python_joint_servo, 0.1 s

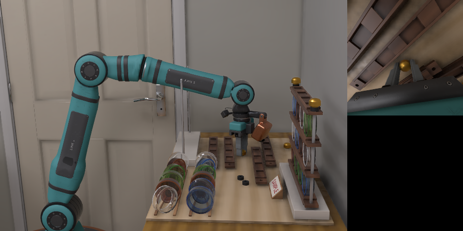R joints -16 12 94 0 75 33, 742 196 24, 0 0 -100, 28 96 0, 28. Camera 1047 -1423 560, -32 92 -23, 95 33 -3
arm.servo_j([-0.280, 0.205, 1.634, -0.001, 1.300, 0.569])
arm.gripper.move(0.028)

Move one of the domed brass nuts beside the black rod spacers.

arm.servo_j([-0.280, 0.204, 1.631, -0.002, 1.304, 0.569])
arm.gripper.move(0.001)
